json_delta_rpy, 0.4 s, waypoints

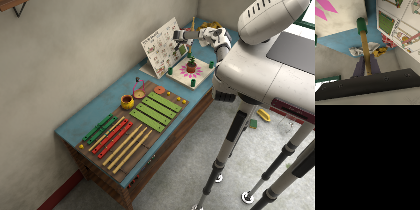R 729 -563 169, -5 -76 -64, 100 -6 0, 16. Base. Camera 53 775 1189, 38 -52 -76, -81 -59 -1

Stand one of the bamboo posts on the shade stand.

{"arm": {"position": {"x": -0.1, "y": 0.0, "z": -9.1}, "grip": 0.00}, "base": {"forward": -0.2, "left": -0.2, "turn_left": 0.0}}
